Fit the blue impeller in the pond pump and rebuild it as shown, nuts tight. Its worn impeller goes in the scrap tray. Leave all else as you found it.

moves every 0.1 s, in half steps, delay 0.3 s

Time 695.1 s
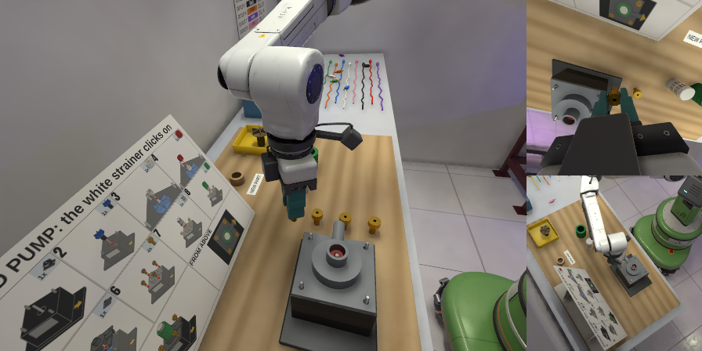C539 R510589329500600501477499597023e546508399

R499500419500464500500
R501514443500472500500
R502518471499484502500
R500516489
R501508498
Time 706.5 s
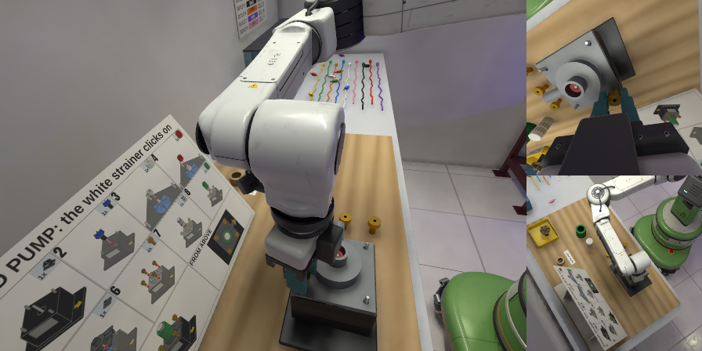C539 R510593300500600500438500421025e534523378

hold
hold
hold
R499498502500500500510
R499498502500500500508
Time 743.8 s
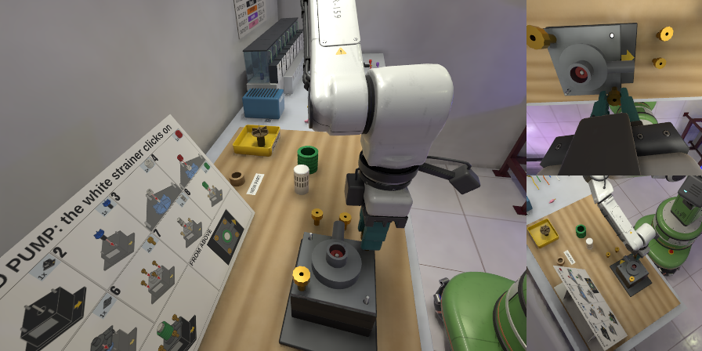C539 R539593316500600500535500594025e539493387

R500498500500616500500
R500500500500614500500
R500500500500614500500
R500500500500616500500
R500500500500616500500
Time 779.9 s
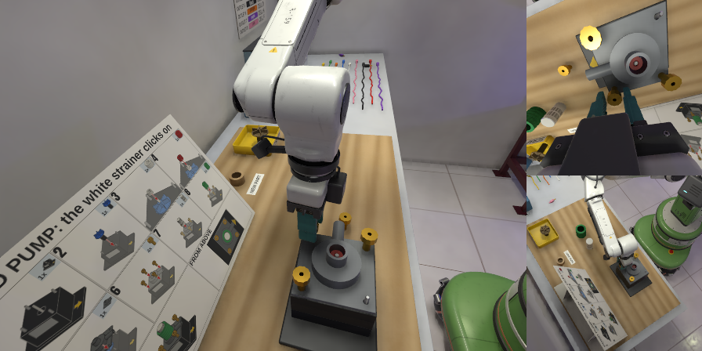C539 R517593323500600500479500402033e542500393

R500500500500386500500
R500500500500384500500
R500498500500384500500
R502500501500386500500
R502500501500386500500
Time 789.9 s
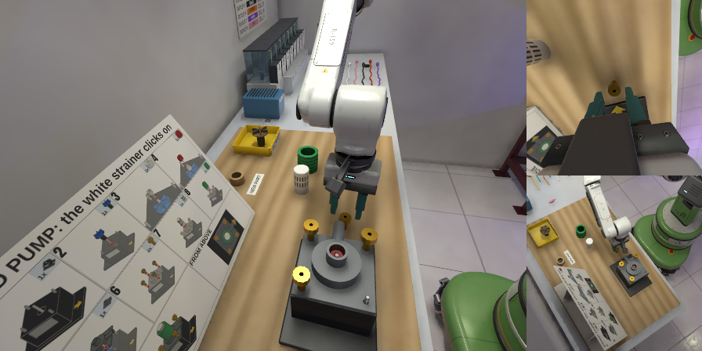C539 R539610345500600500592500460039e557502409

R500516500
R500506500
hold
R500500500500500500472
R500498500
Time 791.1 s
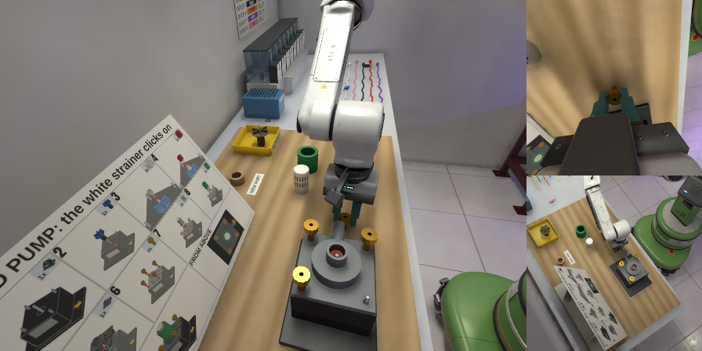C539 R539616345500600500592500460023e556507409

hold
R500492500
R500482500500494500500
R501456498500462500500
R500430494500428500500
R498414487500406500500
R498410476500396500500
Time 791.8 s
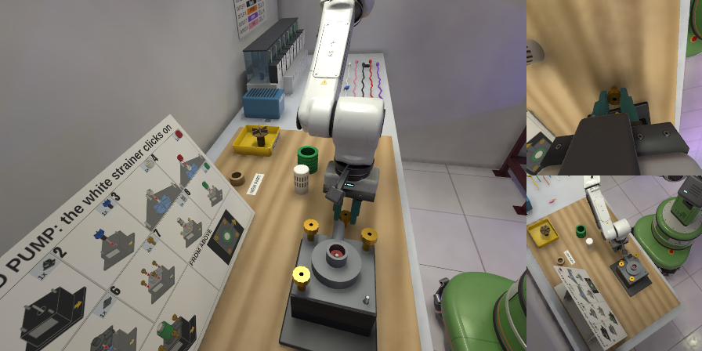C539 R539612345500600500596500470023e556503409

R496412463500394500500e502448488
R494418451500394500500e497466486
R492430440500394500500
R492440427500392500500
R491456418501392498500
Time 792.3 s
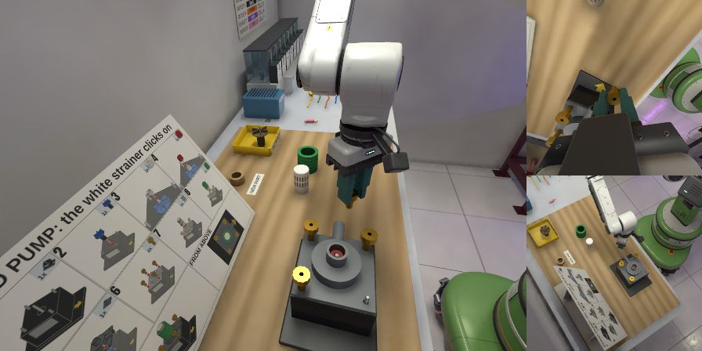C539 R538589338500600500582500558023e556485404

R489468413500394500500
R489484407500394500500
R489494407500394500500
R487506406500392500500
R488516409500394500500
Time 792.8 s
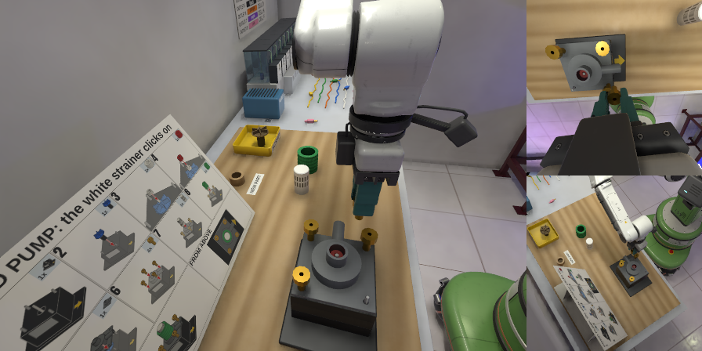C539 R535579316500600500498500600023e543482389

R490530422499404502500
R494536440499418502500
R497530467500450500500
R500520487
R500510500
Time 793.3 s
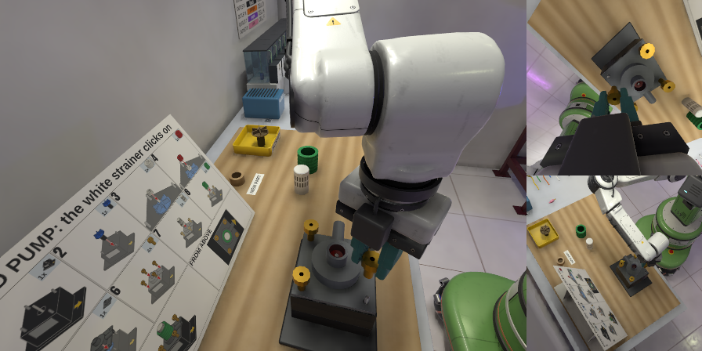C539 R532584295500600500421500561023e531492370

hold
hold
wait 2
R500506500
R500514500
R500518500
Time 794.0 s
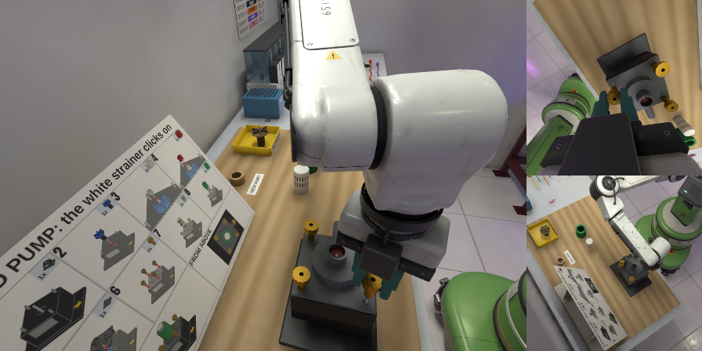C539 R532587294500600500416500555023e530494368

R502518501
R502518501
R500516500
R500510500
hold
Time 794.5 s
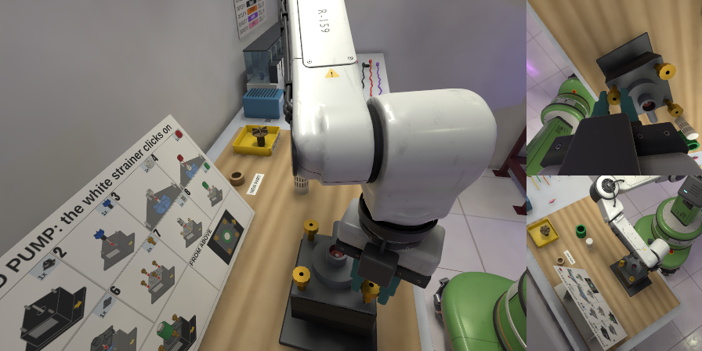C539 R532591294500600500417500555023e529496368

hold
R500502500500544500500
R500502500500592500500e500498500
R500502500500614500500
R500502500499616502500
R500502500499616502500
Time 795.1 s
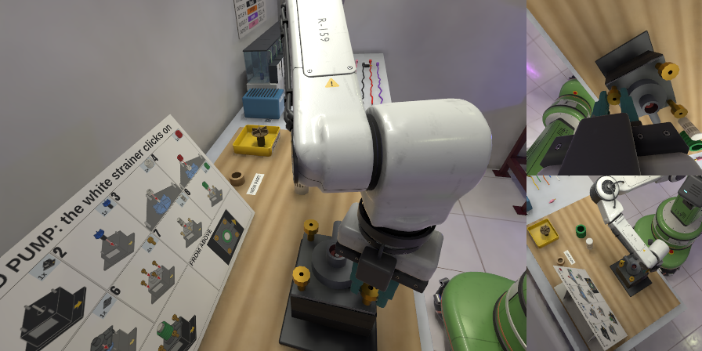C539 R532593294500600500430500571023e529497367

R500502500500616500500
R500502500500616500500
R499502502500616500500
R499502502500616500500
R499502502500616500500
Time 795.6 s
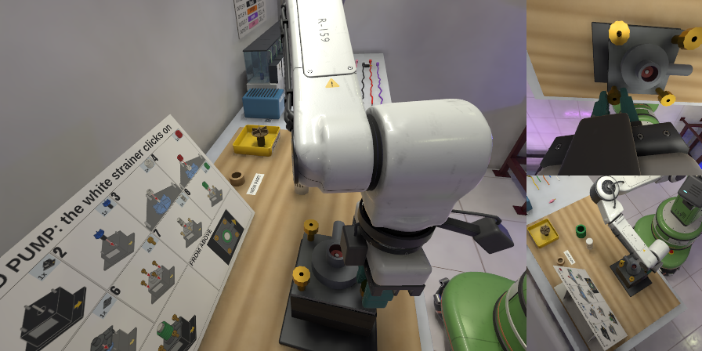C539 R532593293500600500515500599023e529498367

R499502502500618500500
R499502502500618500500
R499502502500616500500
R501502503500616500500
R501502503500616500500
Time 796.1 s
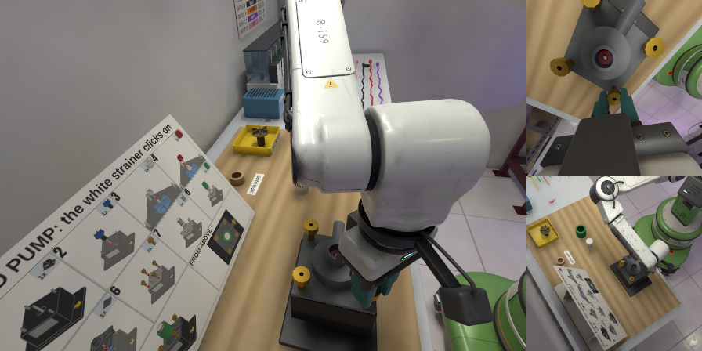C539 R532593293500600500593500537023e529499368

R501502503500616500500
R501502503500616500500
R501502503500618500500
R501502503500618500500
R502502501500616500500
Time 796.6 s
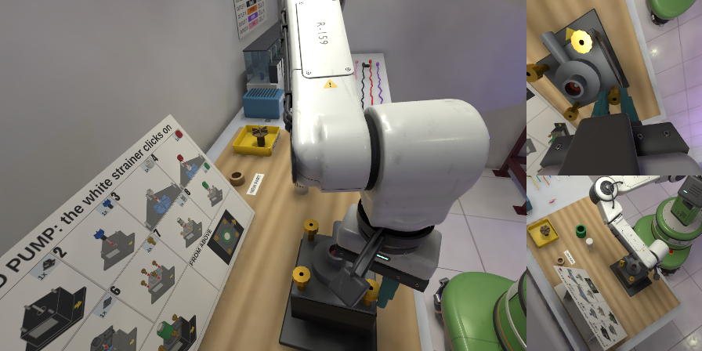C539 R532593293500600500572500431023e529500369

R502502501500616500500
R502502501500616500500
R502502501500616500500
R502502501500608500500
R502502501500570500500
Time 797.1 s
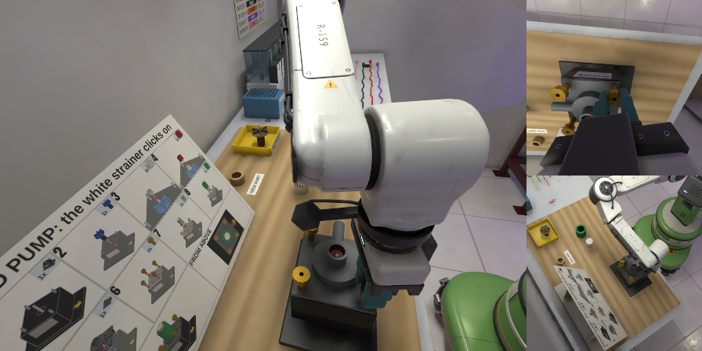C539 R532593293500600500476500403023e529502370

R502502501500528500500
hold
hold
R502502501500502500510
hold
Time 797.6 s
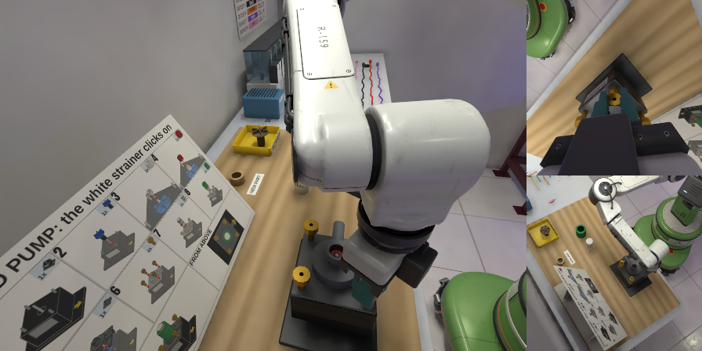C539 R532593294500600500424500435023e529503370

hold
hold
hold
hold
R500500500500492500500
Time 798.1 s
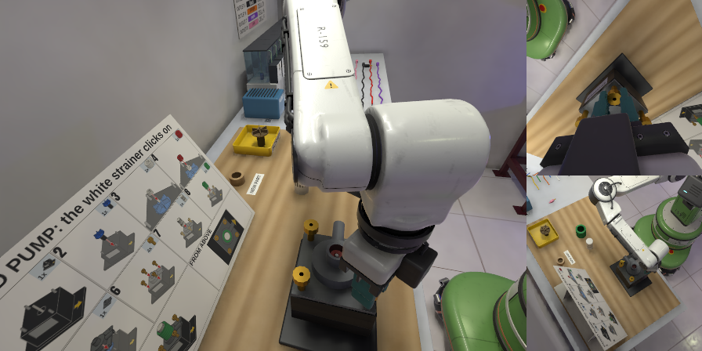C539 R532593294500600500423500436028e529503370

R500500500500452500500
R500500500500412500500
R500498500500390500500
R500498500500386500500
R500498500500386500500
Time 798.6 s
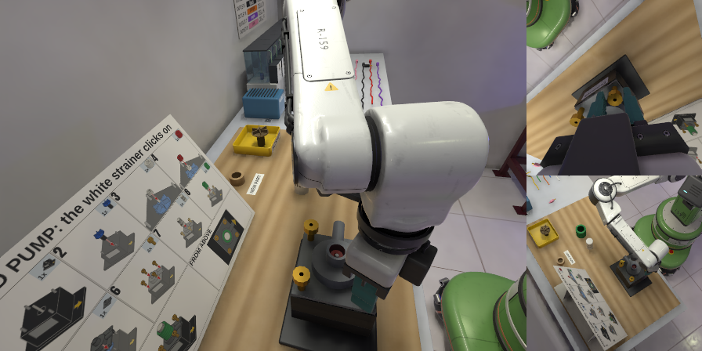C539 R532593294500600500448500415033e529503370

R500500500500386500500
R500500500500384500500
R500498500500384500500
R500498500500386500500
R500498500500386500500
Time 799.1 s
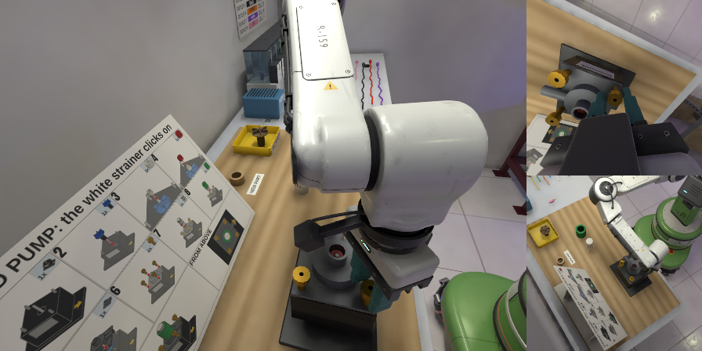C539 R532593294500600500538500407033e529501369

R500500500500384500500
R500500500500384500500
R500500500500386500500
R502498501500386500500
R502498501500386500500
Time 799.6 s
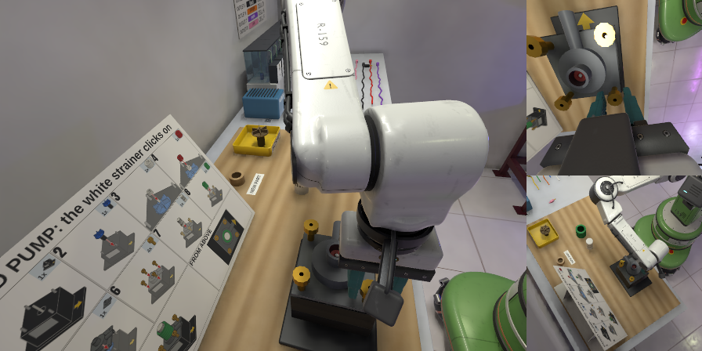C539 R532593294500600500600500497033e529500368

R500498500500386500500
R500500500500384500500
R500500500500384500500
R500500500500386500500
R500498500500386500500
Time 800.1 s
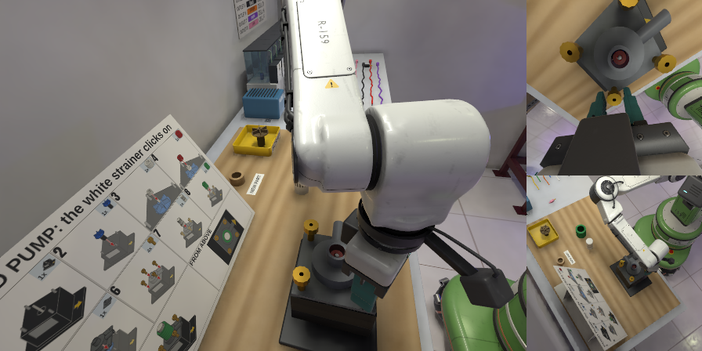C539 R532593294500600500553500585033e529499368

R500498500500386500500
R502498501500384500500
R502500501500384500500
R500500500502392501500
R501500498502432501500
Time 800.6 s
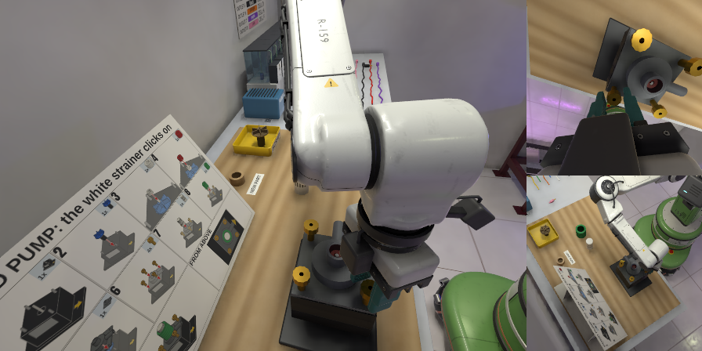C539 R532593294500600500464500593033e529498368

R501498498500474500500
hold
R500500500500500500478
R500500500
hold
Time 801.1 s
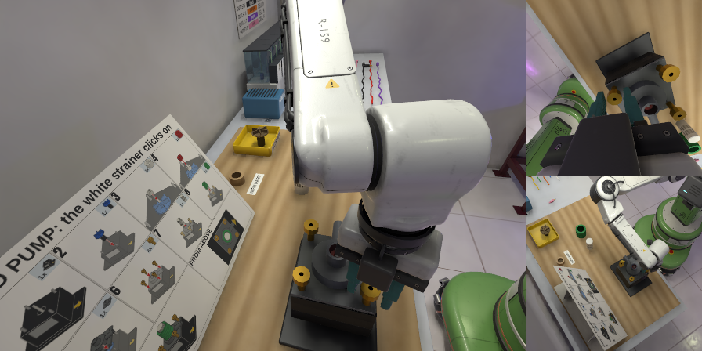C539 R532593294500600500416500554033e529498368

hold
hold
hold
R500500500500508500500
R500500500500546500500
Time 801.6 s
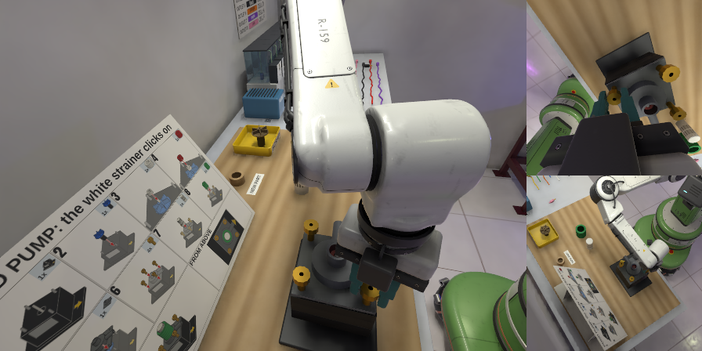C539 R532593294500600500416500554025e529498367

R500500500500588500500
R500500500500610500500
R500500500500614500500e500496500
R500500500500616500500
R500500500500616500500
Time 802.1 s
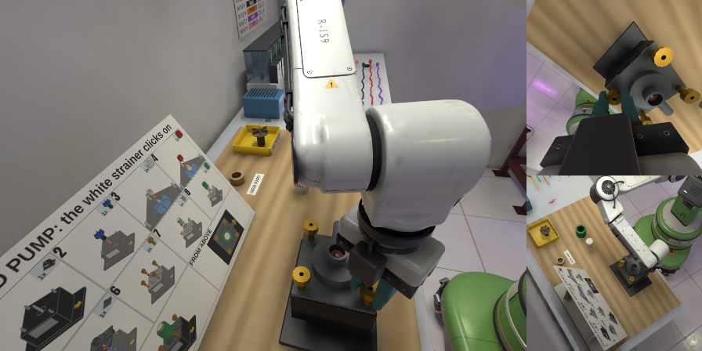C539 R532593294500600500455500589025e529498368

R500500500500616500500
R499500502500614500500
R499500502500614500500
R499500502500616500500
R499500502500616500500
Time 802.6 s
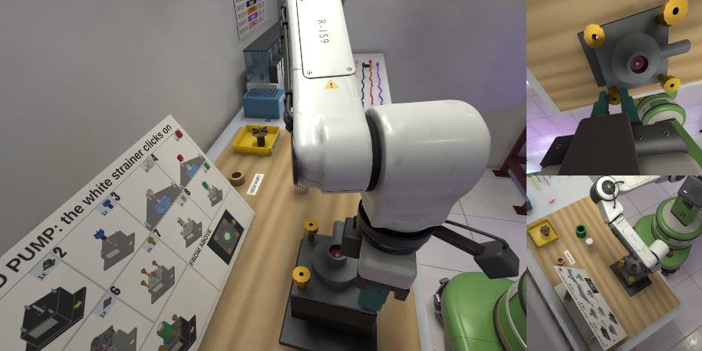C539 R532593293500600500554500584025e529498368

R499500502500614500500
R499500502500614500500
R499500502500616500500
R501500503500616500500
R501500503500616500500
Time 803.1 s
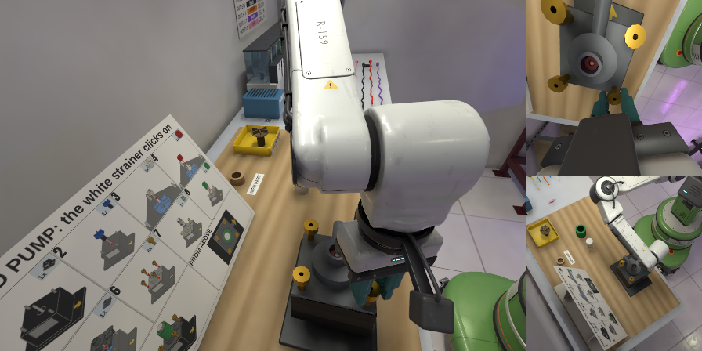C539 R532593293500600500600500496025e529499368

R501500503500614500500
R501500503500614500500
R502500501500616500500
R502500501500616500500
R502500501500614500500
